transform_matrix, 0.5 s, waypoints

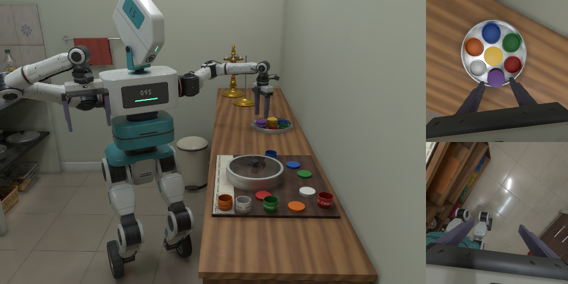R 300 -261 1024, 0 0 -100, 0 -100 0, 128. L 26 666 848, 0 0 -100, 100 9 0, 71. Base. Camera 1688 -390 1491, -84 38 -38, 42 91 -1
right matrix: 1.000 -0.001 0.001 0.300 -0.001 -1.000 0.002 -0.261 0.001 -0.002 -1.000 1.024; gripper: 0.128
left matrix: -0.086 0.996 0.000 0.026 0.996 0.086 0.000 0.666 0.000 0.000 -1.000 0.848; gripper: 0.071
base: 0.000 0.000 0.000

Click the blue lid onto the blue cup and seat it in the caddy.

left matrix: -0.086 0.996 -0.001 0.207 0.996 0.086 -0.002 0.615 -0.002 -0.001 -1.000 0.859
